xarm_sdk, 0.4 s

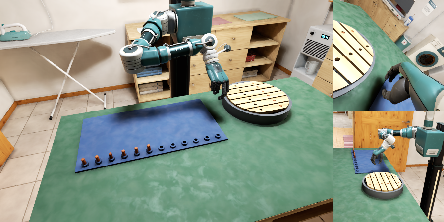R 470 4 113, 1 -3 -100, 99 17 1, 27, tips 15 26 124, 24 68 126, 6 68 125, -10 40 66, -21 39 60. Base. Camera 1127 -379 586, -78 17 -61, 24 97 -4
arm.set_servo_cartesian([469.8, 4.3, 112.6, 179.5, 1.8, 99.9])
arm.set_gripper_position(243)
arm.move_thumb(14.6, 25.8, 124.5)
arm.move_index(24.1, 68.3, 125.5)
arm.move_middle(6.4, 68.3, 125.2)
arm.move_ring(-9.7, 39.9, 65.9)
arm.move_little(-21.4, 39.2, 59.6)
base.move(0.0, 0.0, 0.0)

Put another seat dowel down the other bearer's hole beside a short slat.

arm.set_servo_cartesian([514.3, -97.1, 113.1, 179.5, 1.1, 93.7])
arm.set_gripper_position(244)
arm.move_thumb(14.5, 25.1, 124.5)
arm.move_index(24.1, 68.7, 125.5)
arm.move_middle(6.3, 68.4, 125.2)
arm.move_ring(-9.7, 39.8, 65.9)
arm.move_little(-21.6, 39.0, 59.3)
